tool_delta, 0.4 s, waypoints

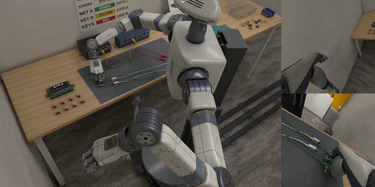R -214 1082 1067, -1 100 0, 31 0 -95, 8, tips 15 34 125, 24 58 125, 7 58 125, -10 40 60, -21 40 54. L -70 668 319, 0 100 0, 100 0 5, 96, tips 15 12 123, 21 -106 124, 4 -106 125, -13 -107 122, -28 -104 102. Base. Camera 1097, 3 75 66, 100 -4 0

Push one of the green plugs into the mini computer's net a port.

R500499482500500508492t503528488i498488495m498489494r500501497l500501498 L500500500 B500500500
